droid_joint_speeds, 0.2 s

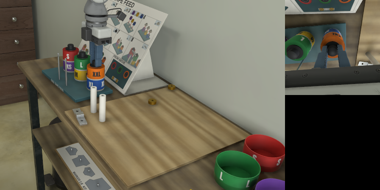R joints 11 30 124 0 26 -15, 477 -82 930, -1 0 -100, 7 -100 0, 21. Torso joints 570. Camera 41 -984 1319, 51 73 -45, 84 -54 7

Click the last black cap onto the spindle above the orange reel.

[0.01, 0.00, 0.00, 0.03, -0.01, -0.03, 0.67, 0.002]
